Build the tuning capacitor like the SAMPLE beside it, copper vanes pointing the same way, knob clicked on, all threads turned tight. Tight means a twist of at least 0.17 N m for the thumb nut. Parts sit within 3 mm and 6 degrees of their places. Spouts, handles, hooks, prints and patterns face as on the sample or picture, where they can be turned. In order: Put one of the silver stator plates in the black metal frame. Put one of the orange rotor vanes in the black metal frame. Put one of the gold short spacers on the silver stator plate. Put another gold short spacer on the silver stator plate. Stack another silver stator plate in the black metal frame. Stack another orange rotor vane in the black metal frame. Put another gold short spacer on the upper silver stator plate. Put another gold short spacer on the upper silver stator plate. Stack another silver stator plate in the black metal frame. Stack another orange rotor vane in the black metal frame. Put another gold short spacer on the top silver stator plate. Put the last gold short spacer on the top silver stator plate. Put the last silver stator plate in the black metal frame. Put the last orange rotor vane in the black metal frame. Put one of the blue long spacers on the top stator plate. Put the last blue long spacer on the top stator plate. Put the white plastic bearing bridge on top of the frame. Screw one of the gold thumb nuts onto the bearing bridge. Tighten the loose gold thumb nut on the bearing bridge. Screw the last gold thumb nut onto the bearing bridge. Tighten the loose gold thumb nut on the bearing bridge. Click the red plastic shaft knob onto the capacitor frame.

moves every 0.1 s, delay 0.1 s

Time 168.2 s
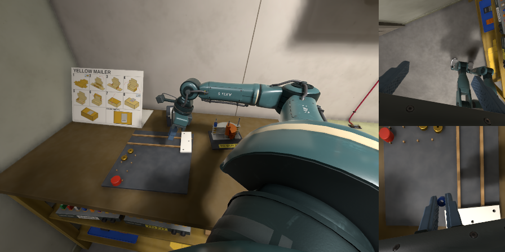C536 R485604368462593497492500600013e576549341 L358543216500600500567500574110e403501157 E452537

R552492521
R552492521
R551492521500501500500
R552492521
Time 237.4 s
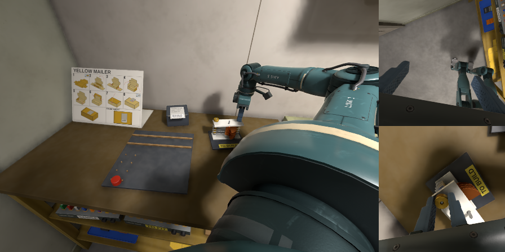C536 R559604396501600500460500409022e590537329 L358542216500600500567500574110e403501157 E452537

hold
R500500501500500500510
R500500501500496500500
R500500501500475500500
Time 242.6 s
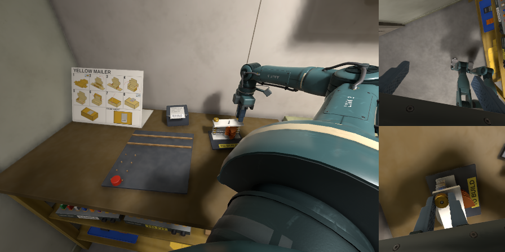C536 R558604397500600500480500402023e590537329 L358542216500600500567500574110e403501157 E452537

R500500500500515500500
hold
hold
R500500501500500500510
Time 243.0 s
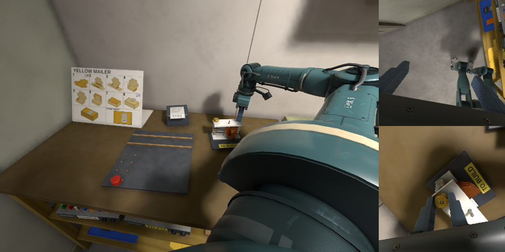C536 R558604396500600500459500409023e590537329 L358542216500600500567500574110e403501157 E452537

R500500501500496500509
R499500501500475500500
R499500500500452500500
R500500500500440500500
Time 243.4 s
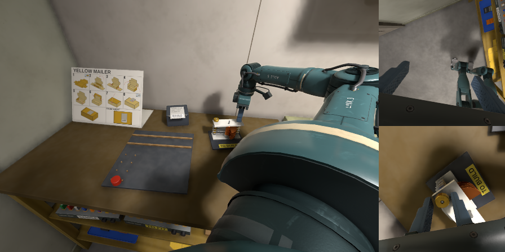C536 R558604397500600500481500402032e590537329 L358542216500600500567500574110e403501157 E452537

R500500499500438500500
R500500499500438500500
R500500500500438500500
R501500500500438500500
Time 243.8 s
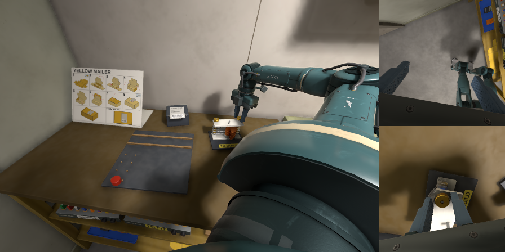C536 R558604396500600500565500424032e589537329 L358542216500600500567500574110e403501157 E452537

R501500500500438500500
R500500500500438500500
R500500500500438500500e501505500
R500501500500438500500
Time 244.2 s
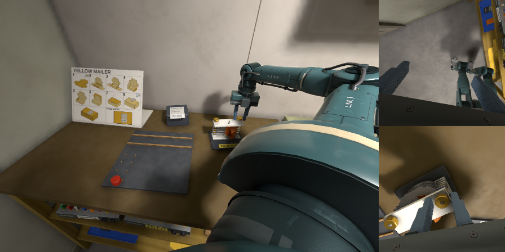C536 R558604396501600500600499503032e590538329 L358542216500600500567500574110e403501157 E452537

R500500500500437500500
R500500500500438500500
R500500500500438500500
R500500500500438500500
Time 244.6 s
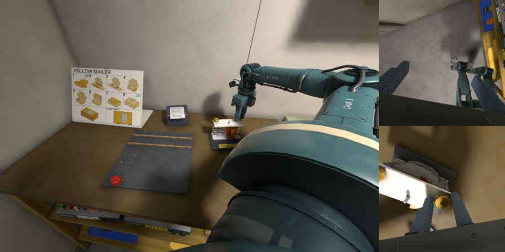C536 R558604397501600500560500580032e590538329 L358542216500600500567500574110e403501157 E452537

R500500500500438500500
R500500500500438501500
R500500500500438501500
R501500500500438500500
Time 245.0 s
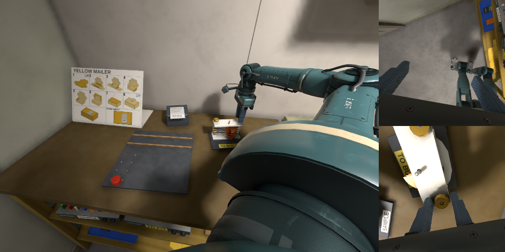C536 R558604396500600500474500597032e590537329 L358542216500600500567500574110e403501157 E452537

R500500500500438500500
R500500500500438500500
R500500500500442500481e501505500
R500500500500463500500
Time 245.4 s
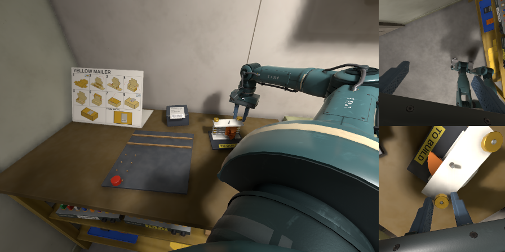C536 R558604396500600500409500541032e590538329 L358542216500600500567500574110e403501157 E452537

R499500501500486500500
hold
R500500500500504500500
R500500500500525500500
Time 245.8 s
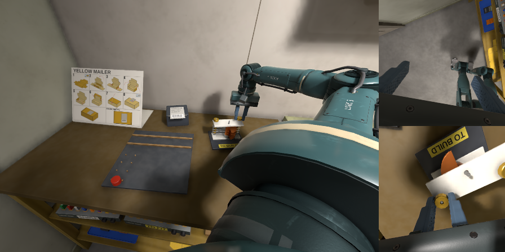C536 R558604397501600500402501520023e590539329 L358543216500600500567500574110e402501157 E452537

R500500500500548500500
R500500500500560500500
R500500500500562500500
R499500500500562500500
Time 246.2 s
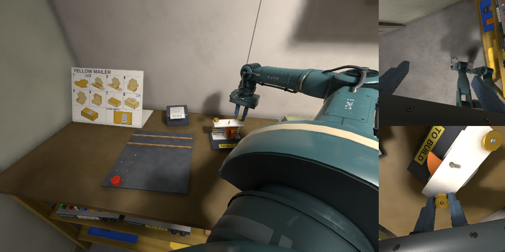C536 R558604396500600500436500577023e590538329 L358543216500600500567500574110e403501157 E452537

R499500500500562500500
R499500500500562500500
R500500500500562500500
R500500500500562500500
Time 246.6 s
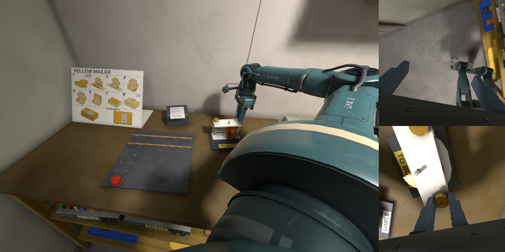C536 R558604396501600500520500598023e590537329 L358542216500600500567500574110e402501157 E452537

R500500501500561500500
R499500501500562500500e500505501
R499500501500562500500
R500500501500562500500
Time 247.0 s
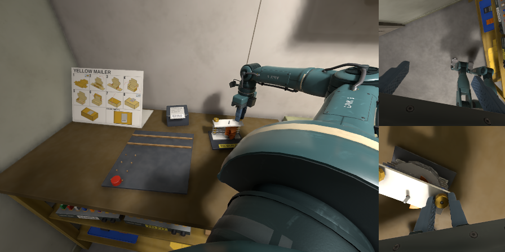C536 R558604396501600500589499545023e590538329 L358543216500600500567500574110e403501157 E452537

R500500501500562500500
R500500501500562500500
R500500501500562500500
R500500501500562500500
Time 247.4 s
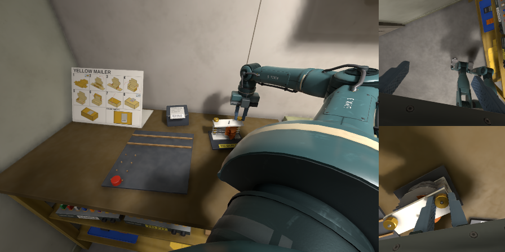C536 R558604396501600500591499459023e590537329 L358542216500600500567500574110e403501157 E452537

R500500501500563500500
R500500501500562500500
R500500501500562500500
R500500501500562500500
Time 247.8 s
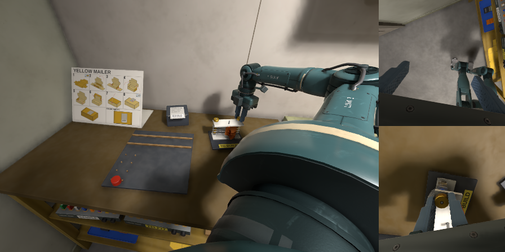C536 R558604396501600500525500403023e589537329 L358542216500600500567500574110e403501157 E452537

R500500501500558500500e501503499
R500500501500538500500
hold
hold
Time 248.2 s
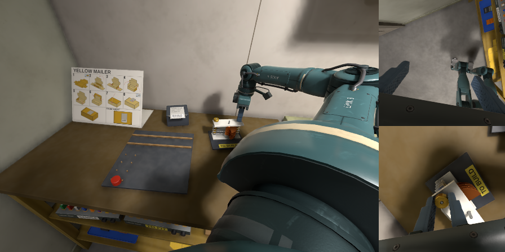C536 R558604396501600500459500409023e590537329 L358542216500600500567500574110e403501157 E452537

R500500500500500500500
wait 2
R500500501500500500510
R499500501500496500509
R499500501500475500500
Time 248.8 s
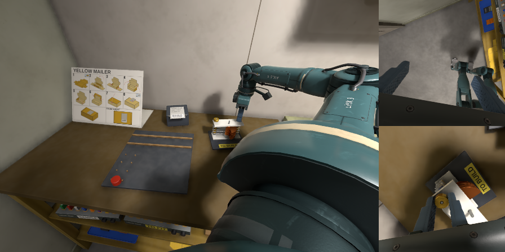C536 R558604397501600500459500409029e589537329 L358542216500600500567500574110e403501157 E452537

R500500500500452500500
R501500499500440500500
R500500499500438500500
R500500500500438500500
